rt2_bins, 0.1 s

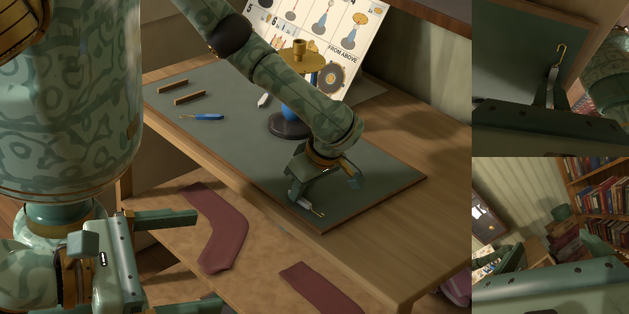R 359 -391 1085, 87 49 -7, 46 -85 -25, 110. L 415 206 758, -28 22 -93, -62 -79 0, 13. Base. Camera 513 -1008 1656, -15 81 -56, 98 21 4

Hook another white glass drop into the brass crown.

0 128 128 128 128 128 128 0 131 129 136 129 123 132 255 128 128 128
